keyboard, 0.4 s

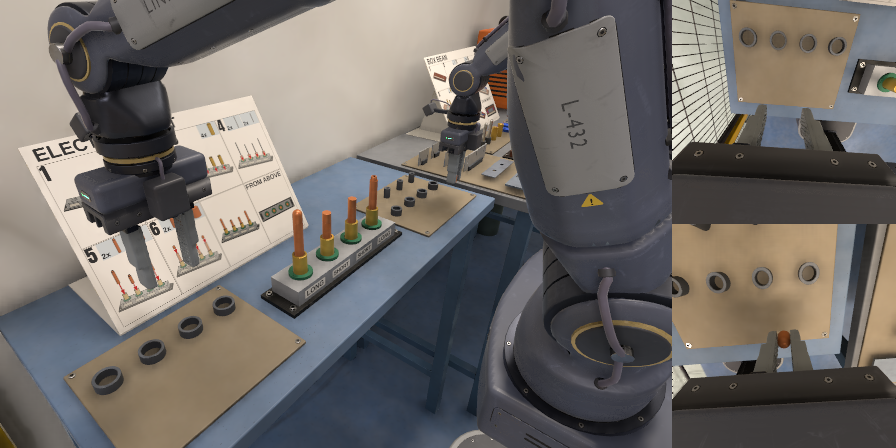R 281 382 885, 0 100 0, 64 0 77, 15. L -186 264 364, 0 100 0, 63 0 77, 42. Base. Camera 448, 0 50 86, 100 0 0

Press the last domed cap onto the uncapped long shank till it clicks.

R> a50 r45 s42 x15
